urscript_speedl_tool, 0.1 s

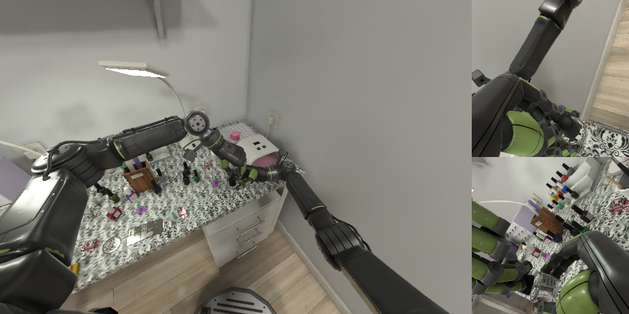R -8 461 363, -70 0 -71, -71 8 70, 30, tips 13 20 124, 23 64 125, 6 65 124, -10 43 56, -22 42 51. L -6 419 361, 3 100 5, -98 2 21, 0, tips 16 -43 123, 23 -57 125, 6 -45 122, -10 -40 64, -21 -39 59. Base. Head 7 42. Camera 1330, 0 68 74, 100 0 0

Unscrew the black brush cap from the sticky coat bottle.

speedl(in_tool([0.000, 0.000, 0.000, 0.00, 0.00, 0.00]), a=5) # right
rq_move(215) # right
set_thumb([0.000, 0.000, 0.000]) # right
set_index([0.000, 0.000, 0.000]) # right
set_middle([0.000, 0.000, 0.000]) # right
set_ring([0.000, 0.000, 0.000]) # right
set_little([0.000, 0.000, 0.000]) # right
speedl(in_tool([0.000, 0.000, 0.000, 0.00, 0.00, 0.00]), a=5) # left
rq_move(229) # left
set_thumb([-0.002, 0.071, 0.007]) # left
set_index([0.001, -0.062, -0.004]) # left
set_middle([0.000, -0.077, 0.006]) # left
set_ring([0.001, 0.003, 0.011]) # left
set_little([0.000, 0.000, 0.000]) # left
set_base([0.000, 0.000, 0.00])
set_head([0.00, 0.00])
